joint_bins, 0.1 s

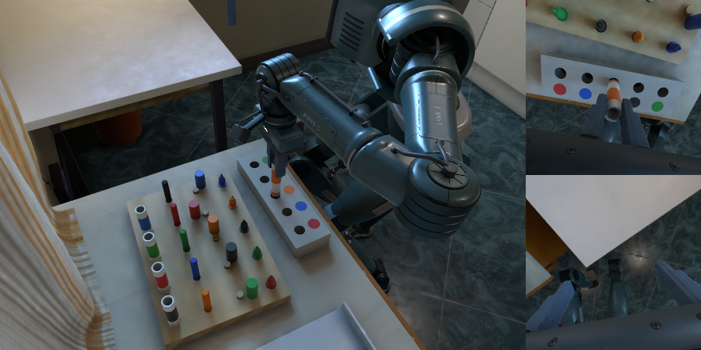R joints 109 51 -90 119 -73 97 -111, 372 -187 222, 0 0 -100, 0 -100 0, 110. L joints 90 78 -87 138 93 -92 81, 299 278 127, -1 -1 -100, 36 -93 0, 19. Torso joints 247. Base. Camera 375 849 727, -6 -67 -74, -100 7 1

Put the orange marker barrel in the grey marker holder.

128 128 128 128 128 128 128 255 124 128 126 128 123 132 128 38 128 128 128 128
